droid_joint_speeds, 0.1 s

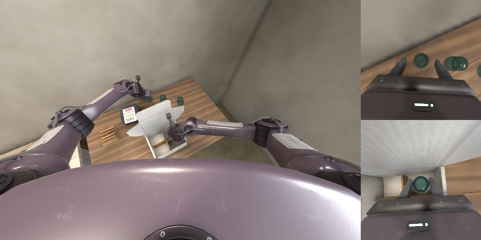R joints 45 21 -92 93 -28 -54 -85, 420 67 69, 44 24 -87, 48 -88 0, 43. L joints 51 29 -65 50 -34 -26 -98, 690 253 71, 50 -1 -86, -1 -100 1, 75. Torso joints 858. Base. Head 0 62. Camera 121 2 769, 47 0 -88, 0 -100 0

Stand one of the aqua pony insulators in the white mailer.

[0.00, -0.03, -0.11, -0.11, 0.16, 0.07, -0.06, 0.69, 0.09, -0.37, -0.07, -0.72, 0.16, 0.28, -0.23, 0.32, 0.000, 0.000, 0.000, 0.00, 0.00, 0.00]
